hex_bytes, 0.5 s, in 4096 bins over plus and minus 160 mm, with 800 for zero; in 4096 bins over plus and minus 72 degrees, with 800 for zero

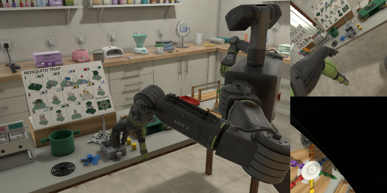R 517 443 1603, 1 100 0, -58 1 -82, 27, tips 15 27 124, 21 69 125, 4 69 125, -13 64 122, -28 66 110. L -49 427 723, 0 100 0, 64 0 -76, 96, tips 15 12 123, 21 -106 124, 4 -106 125, -13 -107 122, -28 -104 102. Base. Camera 646, -1 33 94, 100 2 0

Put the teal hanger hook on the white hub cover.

8CD75485C80080469DDDC800800800800800800800800800800800800800800800800800800800800800000800800800800800800800800800800800800800800800800800800
